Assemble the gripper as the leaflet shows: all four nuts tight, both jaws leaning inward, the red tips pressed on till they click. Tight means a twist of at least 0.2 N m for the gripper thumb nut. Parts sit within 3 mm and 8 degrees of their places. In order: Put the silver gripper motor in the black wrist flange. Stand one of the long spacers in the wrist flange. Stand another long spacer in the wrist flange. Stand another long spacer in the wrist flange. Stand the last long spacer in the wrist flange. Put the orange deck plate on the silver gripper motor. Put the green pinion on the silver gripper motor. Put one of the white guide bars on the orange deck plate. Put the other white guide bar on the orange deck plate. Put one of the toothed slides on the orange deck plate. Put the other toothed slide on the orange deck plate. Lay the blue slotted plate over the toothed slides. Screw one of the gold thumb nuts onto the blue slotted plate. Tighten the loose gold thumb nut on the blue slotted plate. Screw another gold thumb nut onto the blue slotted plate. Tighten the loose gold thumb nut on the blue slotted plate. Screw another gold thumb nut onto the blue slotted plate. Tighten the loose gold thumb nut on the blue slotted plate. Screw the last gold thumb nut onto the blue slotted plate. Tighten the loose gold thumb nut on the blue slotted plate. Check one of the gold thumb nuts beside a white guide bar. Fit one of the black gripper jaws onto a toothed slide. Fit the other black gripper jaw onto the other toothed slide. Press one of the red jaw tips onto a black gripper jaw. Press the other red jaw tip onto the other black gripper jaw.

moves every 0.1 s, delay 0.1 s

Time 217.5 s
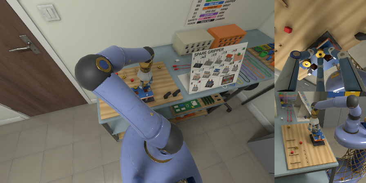C557 R513653364500600500543500410019t500482646i515509647m485509646e472556302 E485557

R500499500
Rt500511495i484490491m514491493
Rt500508496i488492493m510493494
Rt500506497i491494495m508495496
Rt500502499i497498499m503498499
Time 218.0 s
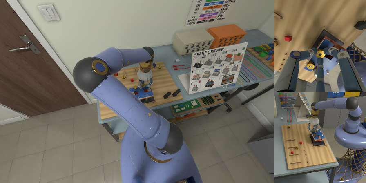C557 R513653364500600500532500405022t500481646i516510647m484510647e471557302 E485557

Rt500500499i500501500m500501500
Rt500499500i501501500m499501500
Rt500499500m499501500
Rt500498500i501501499m498501499
hold
Ri501500500
R500500500500498500500i502501500m499500500
R500497500500487500500
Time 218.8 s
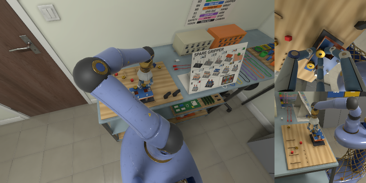C557 R513653364500600500533500406026t500479646i518511647m482511646e472557302 E485557

R500495500500473500500t500499501m499500501e508490497
R501496500500459500500i501500500e513486498
R501498500500450500500
R500499500500447500500
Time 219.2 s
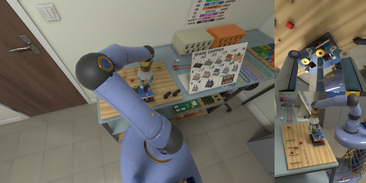C557 R513651364500600500579500439029t500478647i520512647m481511647e478550301 E485557

R500499500500446500500
R500499500500447500500
R500500500500446500500e522486500
R500500500500445500500
